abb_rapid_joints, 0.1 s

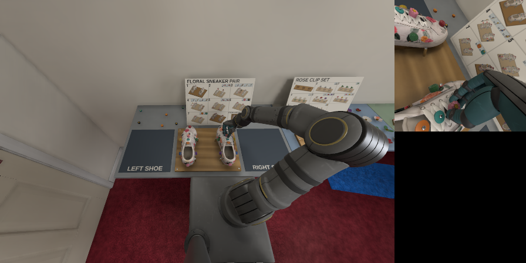R joints 68 28 61 126 -12 27 -28, 407 -6 917, -28 0 -96, 85 46 -25, 9, tips 13 25 105, 21 46 106, 5 46 104. Torso joints 576. Base. Head 0 56. Camera 10 158 1536, 56 0 -83, 0 -100 0
MoveAbsJ [68.1,28.1,61.5,125.9,-11.7,26.7,-27.7], vmax, fine, tool0;
g_MoveTo 8.7;
Set_thumb [12.9,24.8,104.5];
Set_index [20.8,45.8,105.5];
Set_middle [5.3,46.3,104.4];
Set_torso [575.9];
Set_base [0.0,0.0,0.0];
Set_head [0.0,56.0];

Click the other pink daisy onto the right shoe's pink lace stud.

MoveAbsJ [68.2,27.9,61.9,125.4,-11.4,27.3,-27.7], vmax, fine, tool0;
g_MoveTo 0.0;
Set_thumb [15.6,47.2,96.5];
Set_index [18.0,36.1,101.5];
Set_middle [4.7,39.2,100.8];
Set_base [0.1,-0.3,0.0];
